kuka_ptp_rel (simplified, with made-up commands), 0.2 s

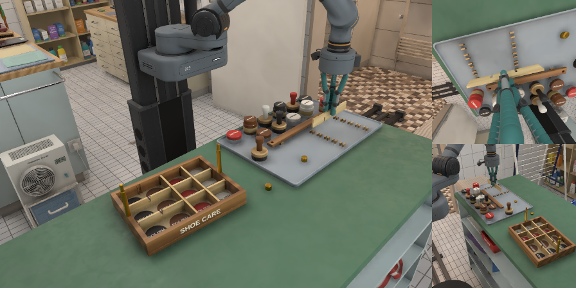R joints -17 -12 43 95 -13 49 -14, 561 244 85, 0 -1 -100, 51 -86 0, 11. Torso joints 821. Base. Camera 1103 -672 602, -66 53 -53, 65 76 -5

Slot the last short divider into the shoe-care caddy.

PTP_REL {A1 -0.64, A2 0.00, A3 0.74, A4 -1.10, A5 -0.57, A6 0.56, A7 0.77}
GRIP(8.5)
SET_base({forward 1.3, left -40.5, turn_left -0.01})
